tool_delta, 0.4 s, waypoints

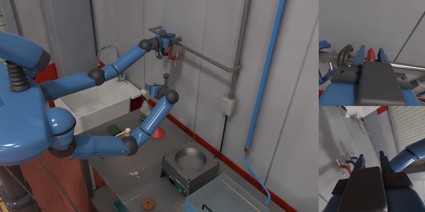R -38 903 1460, -48 24 85, -88 -20 -44, 44. L 107 727 1725, 79 3 61, 61 0 -79, 40. Camera 1437, 1 58 81, 100 -1 0

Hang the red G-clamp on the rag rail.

R500500500 L504500455500500500500
